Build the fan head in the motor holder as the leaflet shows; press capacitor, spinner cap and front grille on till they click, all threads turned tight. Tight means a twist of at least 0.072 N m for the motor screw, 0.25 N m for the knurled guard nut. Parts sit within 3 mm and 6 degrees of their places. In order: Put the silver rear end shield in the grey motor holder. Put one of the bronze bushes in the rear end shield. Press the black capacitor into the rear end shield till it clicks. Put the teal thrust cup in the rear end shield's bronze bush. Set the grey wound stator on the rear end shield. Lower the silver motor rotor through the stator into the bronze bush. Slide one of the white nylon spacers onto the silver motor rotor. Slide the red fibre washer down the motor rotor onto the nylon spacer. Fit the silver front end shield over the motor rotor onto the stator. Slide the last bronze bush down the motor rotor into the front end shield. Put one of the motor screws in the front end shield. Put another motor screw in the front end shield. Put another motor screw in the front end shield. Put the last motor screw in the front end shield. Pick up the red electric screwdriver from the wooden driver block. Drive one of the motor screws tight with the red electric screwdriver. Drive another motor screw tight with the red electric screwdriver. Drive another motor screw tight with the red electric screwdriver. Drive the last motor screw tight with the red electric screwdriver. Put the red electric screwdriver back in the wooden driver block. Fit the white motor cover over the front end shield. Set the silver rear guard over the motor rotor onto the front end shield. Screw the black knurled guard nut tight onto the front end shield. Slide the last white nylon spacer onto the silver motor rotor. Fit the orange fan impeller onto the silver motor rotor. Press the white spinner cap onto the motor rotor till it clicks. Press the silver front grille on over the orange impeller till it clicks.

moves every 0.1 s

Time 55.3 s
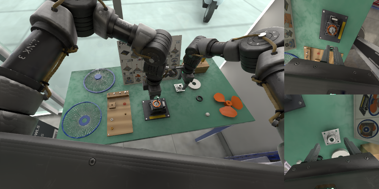C558 R569661370500600500484500599078e591559322 L517632328500600500516500401014e463537334

L526498508
L515501505
L506503502
L501505501
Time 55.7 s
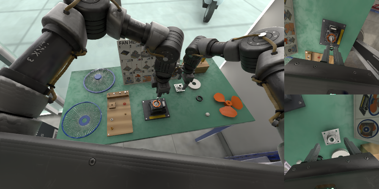C558 R569661370500600500484500599078e591559322 L525632330500600500516500401014e469537332

L500505500
L500503500
hold
hold
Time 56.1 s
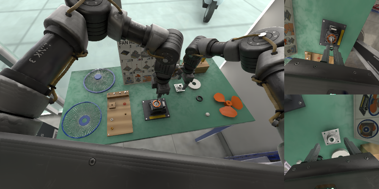C558 R569661370500600500484500599078e591559322 L525634330500600500516500401014e469539332

hold
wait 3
L500502500
L500505500
L499509499
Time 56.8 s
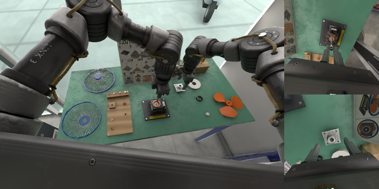C558 R569661370500600500484500599078e591559322 L525635330500600500516500401014e470539333

L499512499
L500514500
L500515500
L500519499
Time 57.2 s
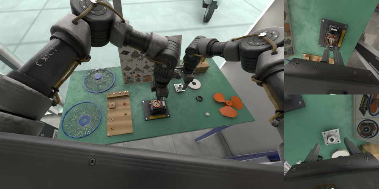C558 R569661370500600500484500599078e591559322 L524641330500600500516500401014e470544333

L500522500
L500525500
L500526500e505516499
L501524500
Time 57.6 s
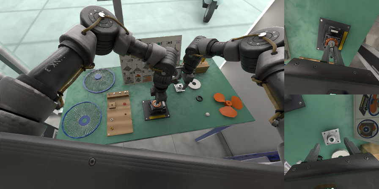C558 R570662370500600500484500599078e591559321 L525652330500600500515500401014e472551333

L500521500
L500515499
L500508500
L500504500
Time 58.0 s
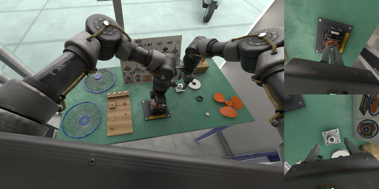C558 R569662370500600500484500599078e591559321 L525657330500600500516500401014e473556332

hold
hold
hold
L500499500500500500510
hold
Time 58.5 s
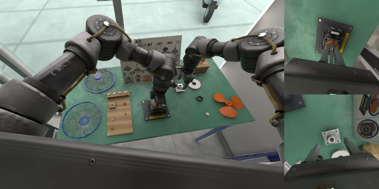C558 R569662370500600500484500599078e591559322 L525657330500600500516500401024e473556332

hold
hold
L500496500
L500490500
L499480500
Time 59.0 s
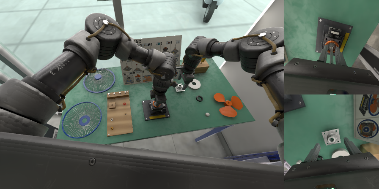C558 R569662370500600500484500599078e591559321 L525656330500600500516500401024e473555332

L499468499
L500462500
L500462500e495470500
L499470500
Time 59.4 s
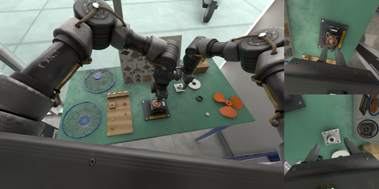C558 R569662370500600500484500599078e591559322 L525641330500600500516500401024e470544333

L497483500
L491492501500500500510
L483498502
L474500504
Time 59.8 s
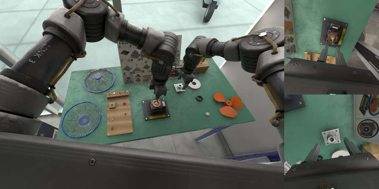C558 R569661370500600500484500599078e591558322 L521636330500600500516500401029e466540334

L464501505
L457503506
L453509506e458500507
L451517507
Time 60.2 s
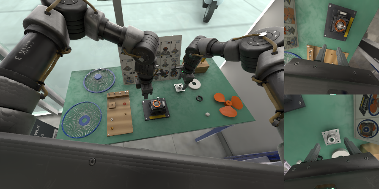C558 R569661370500600500484500599078e591558322 L505638333501600500516500401034e451540337

L452523507
L453529506
L455531506
L459532506
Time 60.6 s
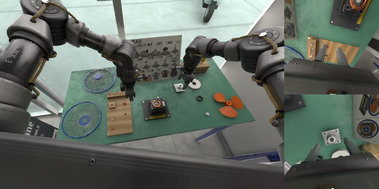C558 R569661370500600500484500599078e591558321 L485649335500600500516500401034e433547338

L468531504e476518499
Re500500500 L478530503e486518498
L488529502
L494526500
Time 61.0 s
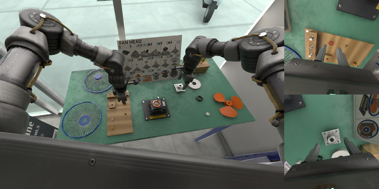C558 R570661370500600500484500599078e592558322 L475662337500600500516500401034e426556337

L499518500500500500500
L500510500
L500504500
hold
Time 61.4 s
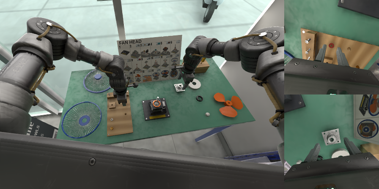C558 R570661370500600500484500599078e592558321 L474667337500600500516500401034e426560337

hold
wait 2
L500503500
L500506500
L500510500
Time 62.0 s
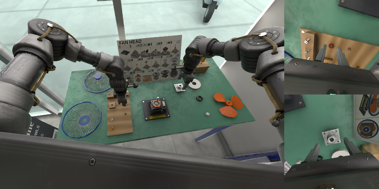C558 R569661370500600500484500599078e591558322 L474668337500600500516500401034e426561337

L499513501
L499511500
L500507500
hold
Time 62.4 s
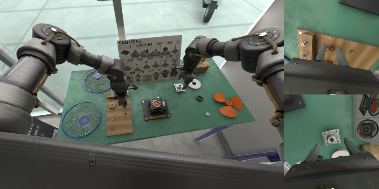C558 R569661370500600500484500599078e592558321 L474673337500600500516500401034e427564337

hold
hold
L500500500500500500466
hold
hold
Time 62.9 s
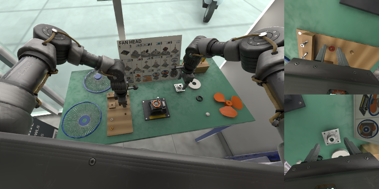C558 R569661370500600500484500599078e592558322 L474673337500600500516500401033e427565337

hold
hold
hold
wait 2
L500495499
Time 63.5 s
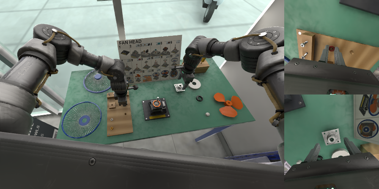C558 R569661370500600500484500599078e591558322 L474673337500600500516500401019e427565337

L500489499
L500480500
L502474500
L509469499e507474503
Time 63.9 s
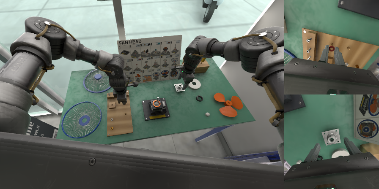C558 R570661370500600500484500599078e592558322 L475664337500600500516500401019e426559337

L516469498e514475503
L524469496
L532468495
L538470493
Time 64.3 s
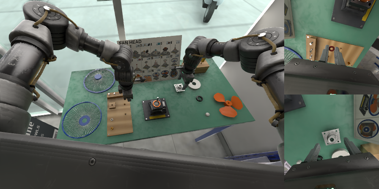C558 R570662370500600500484500599078e591559322 L486651335500600500516500401019e433550338

L541469494
L543469494
L544469494e541478495
L544471494
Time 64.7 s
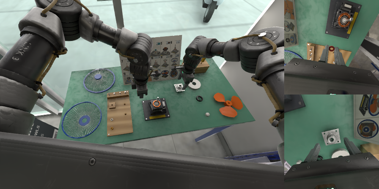C558 R569661370500600500484500599078e591559321 L504638333500600500516500401019e448542337

L543475493
L540483493
L537490494
L529496496
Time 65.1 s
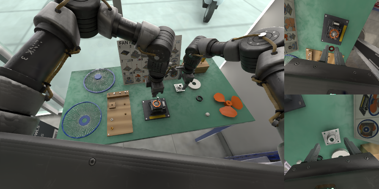C558 R569661370500600500484500599078e591559322 L520632331500600500516500401019e463537334

L522499497
L513502498
L506503499
L501504500
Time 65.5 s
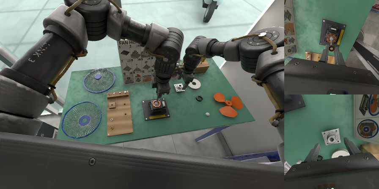C558 R569661370500600500484500599078e591559322 L525633330500600500516500401019e469538333

L500505500
hold
L500501500
hold
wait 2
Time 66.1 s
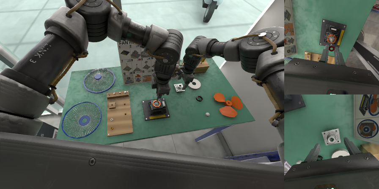C558 R569661370500600500484500599078e591559322 L525634330500600500516500401019e469539333

hold
hold
R500503500 L500503500
R499507500 L499507500
R499516500 L499512500e502505500
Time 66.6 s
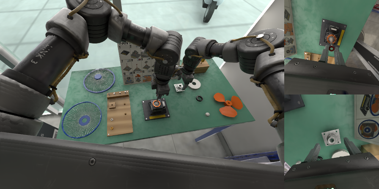C558 R569663370500600500484500599078e591560322 L525636330500600500516500401019e469540333

R499522500e494523500 L499514500
R499524500 L500514500
R500522500 L500514499
R500516500 L500517499
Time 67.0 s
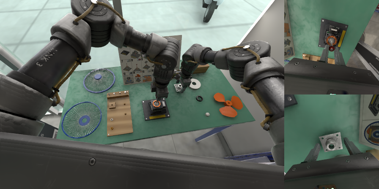C558 R569673370500600500484500599078e588568321 L524642330500600500515500401019e470544333

R500509499500500500460 L500522500
R500503500500500500460 L500524500
R500501500500500500460 L500525499
R500500500500500500460 L500523500
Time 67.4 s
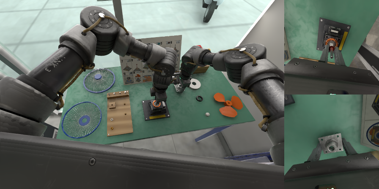C558 R569674370500600500484500599064e587570321 L525652330500600500515500401019e472551333

R500500500500500500490 L500521500
R500500500500500500490 L500514500
R500500500500500500490 L500508500
hold
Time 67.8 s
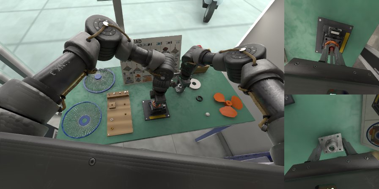C558 R569674370500600500484500599064e587570321 L525657330500600500515500401019e472556332

hold
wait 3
L500500500500500500510
hold
hold
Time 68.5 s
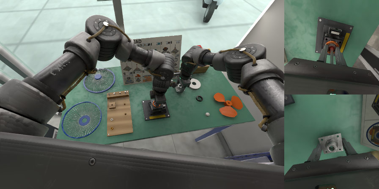C558 R569674370500600500484500599064e587570321 L525657330500600500516500401029e472556332

hold
L500496499
L500489499
R500496499 L500479500e498482501
